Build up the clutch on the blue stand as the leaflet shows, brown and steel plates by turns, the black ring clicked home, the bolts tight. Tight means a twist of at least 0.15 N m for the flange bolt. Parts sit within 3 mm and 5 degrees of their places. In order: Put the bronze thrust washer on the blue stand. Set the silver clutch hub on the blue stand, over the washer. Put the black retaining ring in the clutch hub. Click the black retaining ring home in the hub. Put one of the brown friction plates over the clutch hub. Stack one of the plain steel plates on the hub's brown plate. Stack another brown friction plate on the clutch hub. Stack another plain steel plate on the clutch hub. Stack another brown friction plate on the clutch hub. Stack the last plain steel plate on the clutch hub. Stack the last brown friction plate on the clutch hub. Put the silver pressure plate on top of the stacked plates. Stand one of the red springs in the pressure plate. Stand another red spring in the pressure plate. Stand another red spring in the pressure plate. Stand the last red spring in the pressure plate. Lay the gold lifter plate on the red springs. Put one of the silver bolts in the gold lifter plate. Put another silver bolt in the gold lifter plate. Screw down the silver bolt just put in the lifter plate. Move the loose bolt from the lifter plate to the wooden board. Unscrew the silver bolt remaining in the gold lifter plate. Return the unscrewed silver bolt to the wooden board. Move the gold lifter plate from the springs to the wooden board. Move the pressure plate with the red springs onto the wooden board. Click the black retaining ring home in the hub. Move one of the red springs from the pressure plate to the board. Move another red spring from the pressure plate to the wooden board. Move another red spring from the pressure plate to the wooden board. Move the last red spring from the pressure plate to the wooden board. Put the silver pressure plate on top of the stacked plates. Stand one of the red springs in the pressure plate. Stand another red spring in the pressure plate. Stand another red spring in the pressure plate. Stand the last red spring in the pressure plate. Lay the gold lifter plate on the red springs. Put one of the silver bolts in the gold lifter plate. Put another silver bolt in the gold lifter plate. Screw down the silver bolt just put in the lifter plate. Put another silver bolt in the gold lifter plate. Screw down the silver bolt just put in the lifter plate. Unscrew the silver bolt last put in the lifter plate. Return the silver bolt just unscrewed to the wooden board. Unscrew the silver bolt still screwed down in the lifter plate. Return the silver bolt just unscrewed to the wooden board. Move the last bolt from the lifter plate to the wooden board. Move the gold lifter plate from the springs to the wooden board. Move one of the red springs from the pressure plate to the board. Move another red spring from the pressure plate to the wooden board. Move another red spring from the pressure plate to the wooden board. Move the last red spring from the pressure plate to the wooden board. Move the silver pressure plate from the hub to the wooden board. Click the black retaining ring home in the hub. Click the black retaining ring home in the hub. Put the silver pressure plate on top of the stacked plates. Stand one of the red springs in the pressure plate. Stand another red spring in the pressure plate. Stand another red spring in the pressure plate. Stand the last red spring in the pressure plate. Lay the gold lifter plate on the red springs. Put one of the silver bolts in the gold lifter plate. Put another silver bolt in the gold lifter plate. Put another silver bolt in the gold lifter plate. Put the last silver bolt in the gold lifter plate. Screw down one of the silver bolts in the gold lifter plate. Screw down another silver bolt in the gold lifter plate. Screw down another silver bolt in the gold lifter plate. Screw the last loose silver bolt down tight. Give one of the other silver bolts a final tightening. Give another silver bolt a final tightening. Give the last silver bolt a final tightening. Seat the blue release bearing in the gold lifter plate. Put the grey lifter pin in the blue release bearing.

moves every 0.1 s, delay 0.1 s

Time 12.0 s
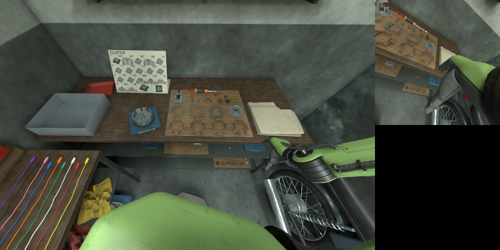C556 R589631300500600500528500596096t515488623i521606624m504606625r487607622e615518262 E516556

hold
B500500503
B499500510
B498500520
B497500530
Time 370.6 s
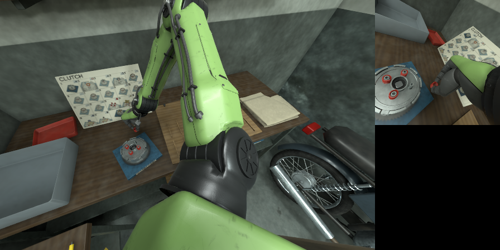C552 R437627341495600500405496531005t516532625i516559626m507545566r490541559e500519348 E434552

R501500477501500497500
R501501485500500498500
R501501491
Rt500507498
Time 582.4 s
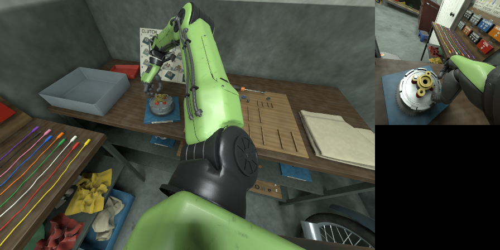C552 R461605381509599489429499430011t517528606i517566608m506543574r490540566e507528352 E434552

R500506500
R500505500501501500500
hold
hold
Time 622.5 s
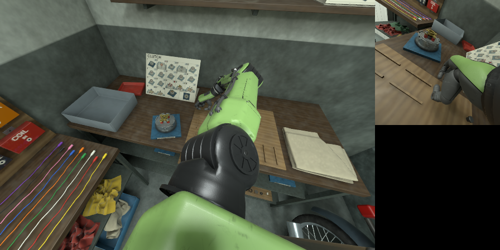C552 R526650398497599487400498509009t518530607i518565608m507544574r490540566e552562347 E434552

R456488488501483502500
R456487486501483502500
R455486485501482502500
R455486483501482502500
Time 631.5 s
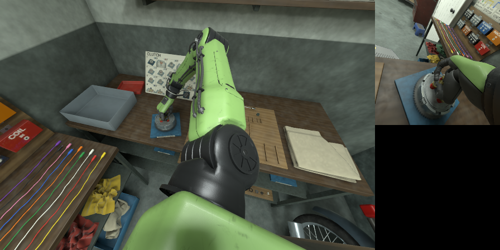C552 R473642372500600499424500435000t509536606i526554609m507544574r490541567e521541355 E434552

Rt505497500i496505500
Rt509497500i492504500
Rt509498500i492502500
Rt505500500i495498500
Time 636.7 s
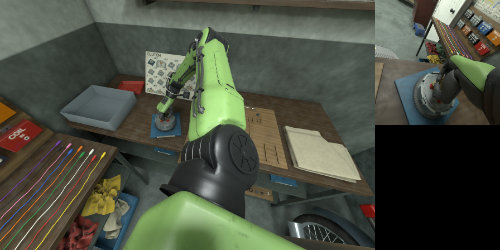C552 R473642373500600499424500435000t517534607i519555609m507544574r490541567e521541355 E434552

hold
Ri501493497
Rt498500499i501500499
Rt498499499i502503500
Rt498498499i502504499
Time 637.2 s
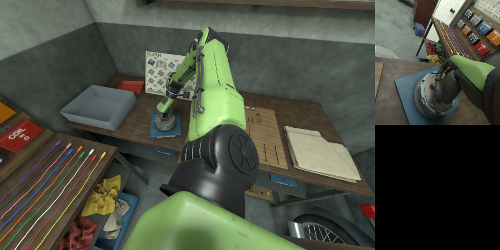C552 R473642373500600499424500435000t515535607i521555609m507544574r490541567e521541355 E434552

Rt500498500i501504500
Rt502498500i498503500
Rt504498500i496501500
Rt505499500i496501500
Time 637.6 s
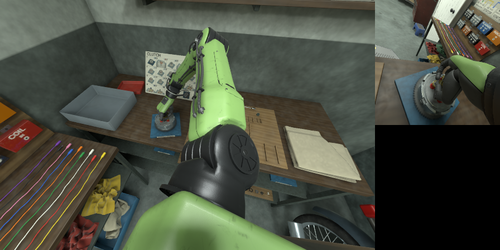C552 R473642372500600499424500435004t514533606i522559609m507544574r490541567e521541355 E434552

Rt503501500i497498500
Rt501504499i499495499
Rt500506498i501491498
Rt500507498i501491498
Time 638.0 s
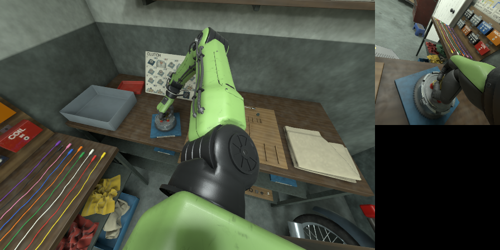C552 R473642372500600499424500435003t519533606i518558608m507544574r490541567e521541355 E434552

Rt499506499i501493498
Rt499506498
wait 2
Rt499506497
hold
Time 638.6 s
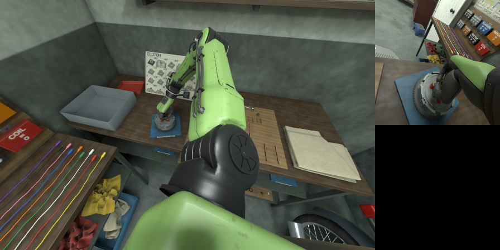C552 R473642373500600499424500435000t517534607i518555609m507544574r490541567e521541355 E434552

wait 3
Rt500499499i501502499
Rt499498499i501505500
Rt500498499
Ri500503500
Rt502499500i499501500
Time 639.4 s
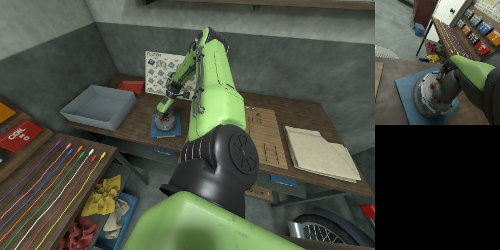C552 R473642372500600499424500435004t517533606i519560609m507544574r490541567e521541355 E434552

hold
Ri499499500
Rt501502499i500497499
Rt500505499i501493498
Rt500507498i501491497
Rt499506499
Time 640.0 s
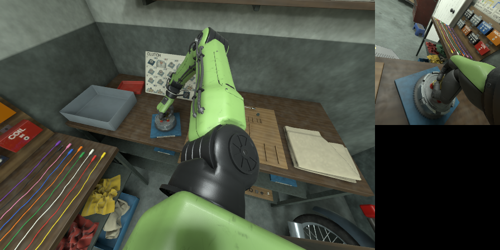C552 R473642372500600499424500435001t519534605i519557608m507544574r490541567e521541355 E434552

Ri501493498
Rt499506498
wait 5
Rt499506497
Rt500505497i501495497
Rt500502498i500500499
Rt500498499i500504500
Ri500505500
hold
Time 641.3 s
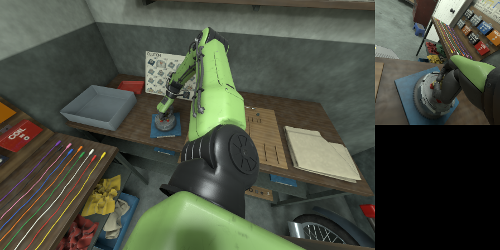C552 R473642373500600499424500435001t518534606i519556608m507544574r490541567e521541355 E434552

hold
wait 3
Rt500499500i499502499m499499500r500499499
hold
R500500500500502500500t500498500i499503499
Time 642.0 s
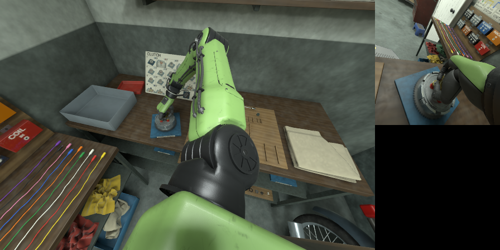C552 R473642372500600499424500435005t518532606i518560608m507544574r490541567e521541355 E434552

R500500501498506501500
R500500501497510501500
R500500501497511501500
R500499500496512500500
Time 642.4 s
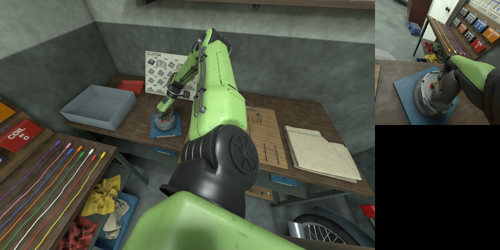C552 R473642373499600497419497441008t518531606i518563608m506543574r490540566e524542355 E434552

R500499500496512500500
R500500500496512500500
R501500500495512500500
R501500501495511500500
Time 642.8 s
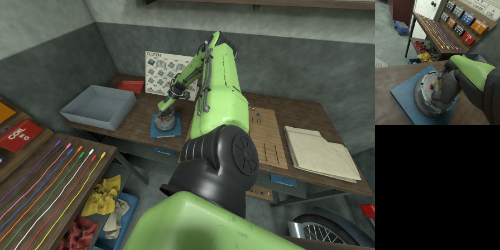C552 R473642373498600491410494457008t518531606i518563608m506543574r490540566e528544355 E434552

R500500501497506500500
hold
hold
R499500499500500499500t500505500i501495500
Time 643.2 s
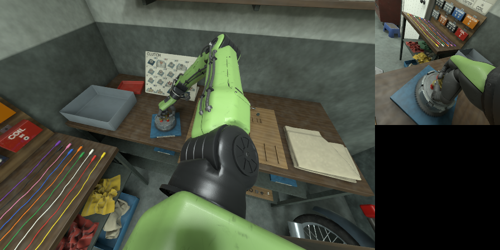C552 R473642373497599486406493467008t518531606i518563608m506543574r490540566e531545354 E434552

R500500499500499499500
hold
Ri500495500
Rt500497500i500495500
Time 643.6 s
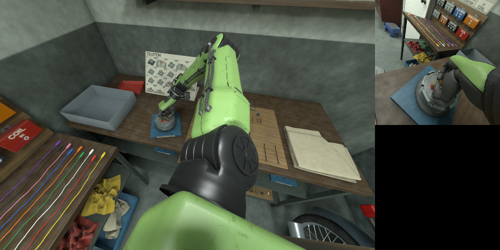C552 R473642373498599486406493466002t518535606i519559608m506543574r490540566e530545355 E434552

Rt500496500i500495500
Ri500497500
Rt500507497i501494496m500500499r500500499
R500500500t502516492i503487491m500500497r500500497
